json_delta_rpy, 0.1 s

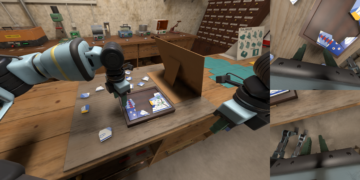R 415 -230 103, 0 0 -100, 50 -87 0, 25. L 504 134 72, 2 0 -100, -65 -76 -1, 58. Base. Head 10 41. Camera 230 15 387, 74 13 -66, 17 -99 0

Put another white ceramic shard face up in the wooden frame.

{"left": {"position": {"x": -6.4, "y": 24.2, "z": 0.5}, "rotation": {"roll": -0.2, "pitch": 0.1, "yaw": 1.1}}}
